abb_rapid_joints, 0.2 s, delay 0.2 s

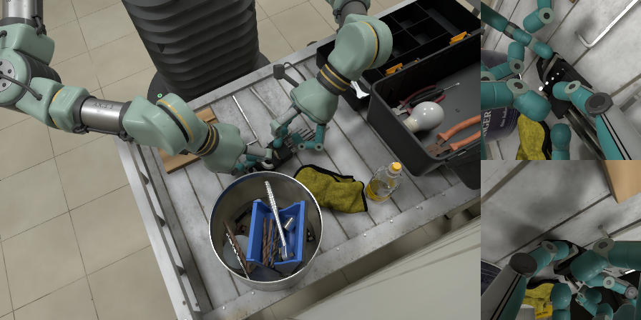R joints 67 29 -76 82 -118 79 91, 568 -65 17, 7 45 -89, -42 82 38, 9, tips 0 1 146, 16 9 109, -16 10 108. L joints 45 16 -35 80 -134 94 165, 568 5 36, 7 -74 -67, -92 20 -33, 10, tips 0 -1 146, 16 -10 108, -16 -10 108. Torso joints 207. Base. Camera 858 -148 643, -43 9 -90, 44 89 -12
T_ROB_R: MoveAbsJ [67.4,28.8,-75.9,81.7,-117.7,79.1,90.9], vmax, fine, tool0;
T_ROB_R: g_MoveTo 9.4;
T_ROB_R: Set_thumb [0.0,0.6,146.4];
T_ROB_R: Set_index [16.4,9.2,108.7];
T_ROB_R: Set_middle [-16.1,9.5,108.4];
T_ROB_L: MoveAbsJ [44.7,16.5,-34.8,79.6,-134.1,94.0,165.3], vmax, fine, tool0;
T_ROB_L: g_MoveTo 10.0;
T_ROB_L: Set_thumb [0.0,-0.9,145.8];
T_ROB_L: Set_index [16.4,-9.6,108.5];
T_ROB_L: Set_middle [-16.5,-9.6,108.2];
Set_torso [206.5];
Set_base [0.0,0.0,0.0];

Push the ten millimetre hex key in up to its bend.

T_ROB_R: MoveAbsJ [67.5,27.7,-76.1,81.7,-118.2,79.1,92.0], vmax, fine, tool0;
T_ROB_R: g_MoveTo 9.6;
T_ROB_R: Set_thumb [0.0,0.2,146.5];
T_ROB_R: Set_index [16.5,9.3,108.7];
T_ROB_R: Set_middle [-16.1,9.6,108.4];
T_ROB_L: MoveAbsJ [44.4,16.3,-35.4,78.7,-134.5,94.0,165.1], vmax, fine, tool0;
T_ROB_L: g_MoveTo 22.7;
T_ROB_L: Set_thumb [0.0,20.1,154.8];
T_ROB_L: Set_index [16.5,-10.3,108.3];
T_ROB_L: Set_middle [-16.4,-9.6,107.8];
Set_base [0.1,0.1,0.0];
